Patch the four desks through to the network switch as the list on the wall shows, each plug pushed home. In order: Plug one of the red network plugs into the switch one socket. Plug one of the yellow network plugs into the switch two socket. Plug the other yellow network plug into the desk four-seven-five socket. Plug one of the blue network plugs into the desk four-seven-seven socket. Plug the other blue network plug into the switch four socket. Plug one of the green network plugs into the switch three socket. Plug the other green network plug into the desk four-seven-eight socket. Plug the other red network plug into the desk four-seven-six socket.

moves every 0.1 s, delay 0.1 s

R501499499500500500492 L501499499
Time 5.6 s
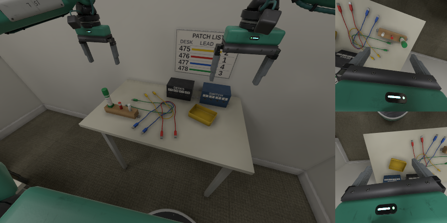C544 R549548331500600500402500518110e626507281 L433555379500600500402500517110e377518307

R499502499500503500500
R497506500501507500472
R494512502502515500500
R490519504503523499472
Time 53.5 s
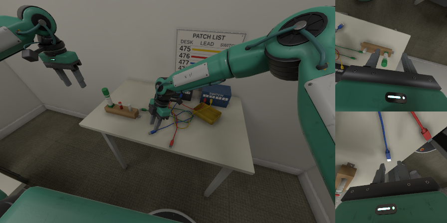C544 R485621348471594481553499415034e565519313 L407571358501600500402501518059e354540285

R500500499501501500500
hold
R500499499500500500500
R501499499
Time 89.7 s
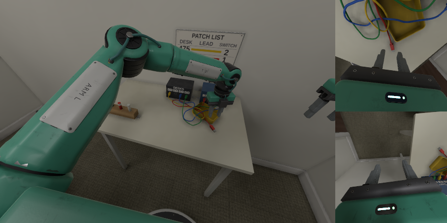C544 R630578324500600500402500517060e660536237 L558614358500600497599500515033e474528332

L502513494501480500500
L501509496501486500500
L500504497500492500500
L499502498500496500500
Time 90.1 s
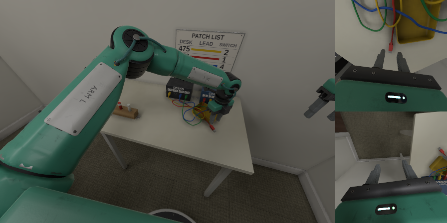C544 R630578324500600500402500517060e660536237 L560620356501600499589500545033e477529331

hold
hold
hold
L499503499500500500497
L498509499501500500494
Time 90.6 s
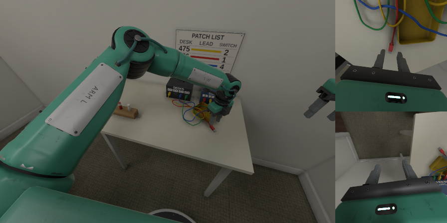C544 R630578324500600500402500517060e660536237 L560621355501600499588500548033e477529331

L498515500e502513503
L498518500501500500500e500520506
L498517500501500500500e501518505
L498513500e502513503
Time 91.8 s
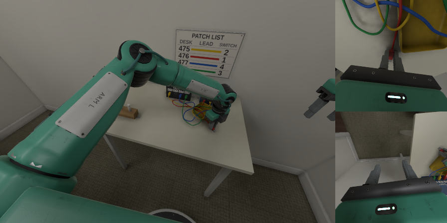C544 R630578324500600500402500517060e660536237 L559632356500600501588500548013e478537333

hold
hold
L499493499500501500500
L499487498500503500500
L499480493500507500500
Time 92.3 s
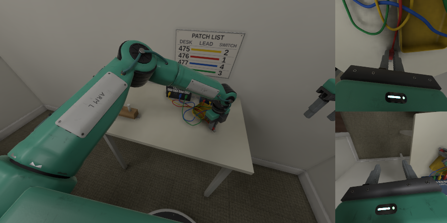C544 R630578324500600500402500517060e660536237 L559631356500600500588500547012e478536333

L499476487499512499500
L499477480499519499500
L497481475499525500500
L492484475498529500500
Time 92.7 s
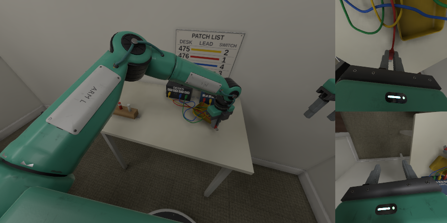C544 R630578324500600500402500517060e660536237 L559623350501600500595499530012e475531333

L487486478498531500500
L479486484498532500500
L473486489497533500500
L468485494497533501500
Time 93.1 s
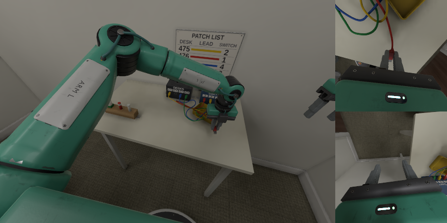C544 R630578324500600500402500517060e660536237 L554616341500600497599500483012e467528334

L465486498498533501500
L465486502499533501500
L466486507499533501500e472498503
L467487512498533502500e475499502
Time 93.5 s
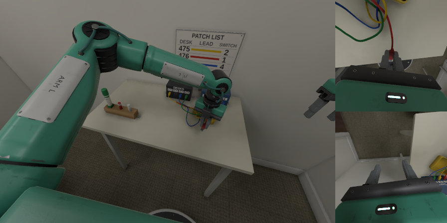C544 R631578324500600500402500517060e660536237 L540610340496600495578500438012e453526337

L469488516499533502500
L471489520499533502500
L472489524499533502500
L473489525500533502500
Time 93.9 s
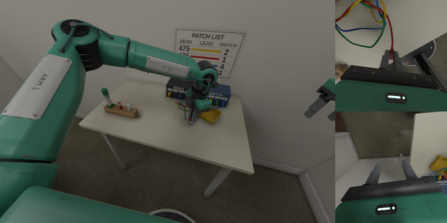C544 R631578324500600500402500517060e660536237 L526605347491600496538500407012e442526337

L474490526501533502500
L476491527501533502500
L478493529501533503500e488502500
L482495531501533503500e493501500
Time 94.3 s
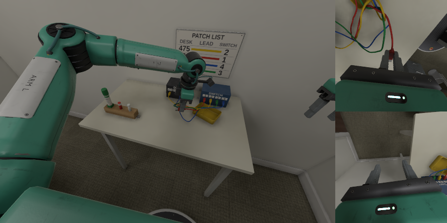C544 R631578324500600500402500517060e661536237 L515601359488599502488500401012e433528337

L487496533501533502500
L491498535501533502500
L493500537502534501500
L494500537502533501500
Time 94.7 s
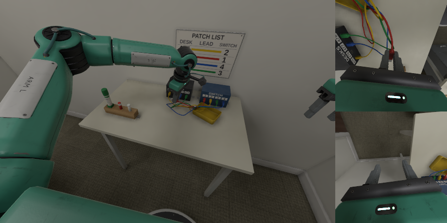C544 R631578324500600500402500517060e661536237 L509600374487599509441499419012e430530338

L495501537502533501500
L497503536503534501500
L498506534503533501500
L499510534503533500500
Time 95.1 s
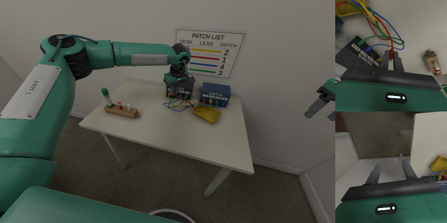C544 R631578324500600500402500517060e661536237 L508601390492598517409500458012e429535339

L502513532503533500500e505516504
L503517528502530500500e508517504
L504520523502527500500
L503521517502520500500
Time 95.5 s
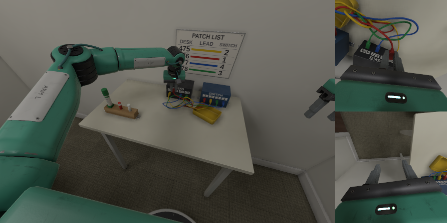C544 R631578324500600500402500517060e661536237 L508607405501598522400500505012e431541341

L502520512502514500500
L501518506501508499500
L500517502501503499500
L499515501500501500500
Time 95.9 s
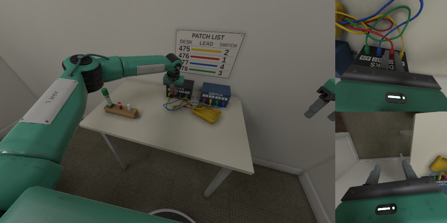C544 R631578324500600500402500517060e661536236 L510616411507597523404500528012e433549342

L499511500
L500507499
L499504499
hold
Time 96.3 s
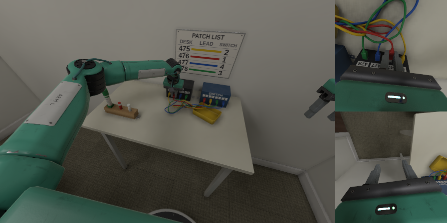C544 R631578324500600500402500517060e661536237 L510622411507597523404500529012e434552342

hold
L499500499
hold
hold
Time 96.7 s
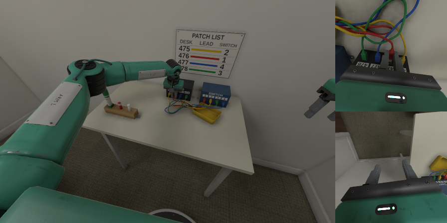C544 R631578324500600500402500517060e661536237 L510623411507597523404500529012e434552342

hold
L499500502
L499501505500500501500
L501501506
L502500507
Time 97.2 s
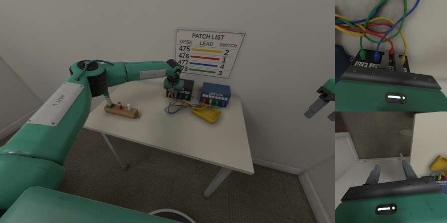C544 R631578324500600500402500517060e661536237 L510623413506597522404499528012e435553343

L502499509502500500500
L501499509502500499500
L502499510503500499500
L502499512504500499500
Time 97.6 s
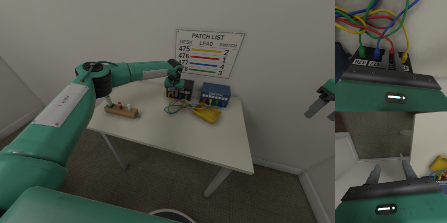C544 R631578324500600500402500517060e661536237 L511624416506597523404499529012e438554343

L503500513
L502500512504500498500
L502500511
hold
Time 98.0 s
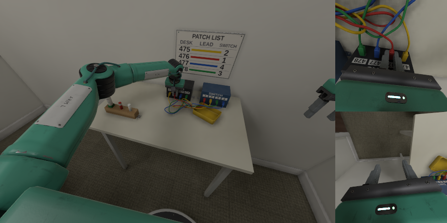C544 R631578325500600500402500517060e661536238 L512624419506597524404499529012e441555344

hold
L501499508503500499500
L500499504
L499499501502501499500
L498498498501501499500
